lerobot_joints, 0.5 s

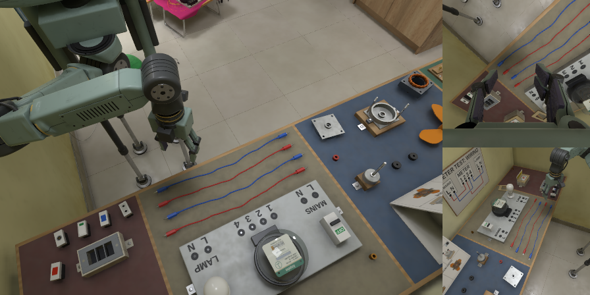R joints 41 110 -65 116 -62 104 -63, 576 139 217, 1 -4 -100, 56 83 -2, 71. Torso joints 618. Base. Camera 958 147 836, -49 13 -86, 33 94 -4
{"j1.pos": 41.0, "j2.pos": 110.1, "j3.pos": -65.3, "j4.pos": 116.4, "j5.pos": -61.6, "j6.pos": 103.6, "j7.pos": -63.0, "grip.pos": 60, "t1.pos": 618.0, "forward.pos": 0.0, "left.pos": 0.0, "turn_left.pos": 0.0}

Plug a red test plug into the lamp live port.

{"j1.pos": 44.7, "j2.pos": 107.2, "j3.pos": -76.4, "j4.pos": 112.9, "j5.pos": -71.1, "j6.pos": 98.1, "j7.pos": -53.0, "grip.pos": 41, "t1.pos": 618.4, "forward.pos": 0.1, "left.pos": 0.1, "turn_left.pos": 0.0}
